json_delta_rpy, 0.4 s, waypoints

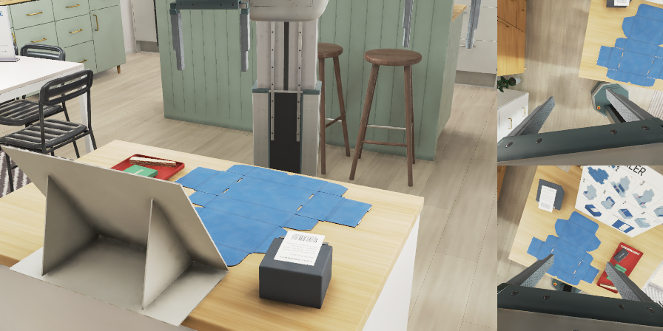R 684 -87 381, 0 1 -100, -1 -100 -1, 128. L 498 401 398, 0 0 -100, 0 -100 0, 128. Base. Camera 1872 181 674, -90 -15 -40, -15 99 -2

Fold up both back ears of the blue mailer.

{"right": {"position": {"x": -21.8, "y": 27.8, "z": -2.9}, "rotation": {"roll": 18.2, "pitch": 17.1, "yaw": -27.3}}, "left": {"position": {"x": 0.3, "y": -1.5, "z": 0.3}, "rotation": {"roll": 0.1, "pitch": -0.1, "yaw": 0.0}}, "base": {"forward": 0.1, "left": -0.1, "turn_left": 0.0}}
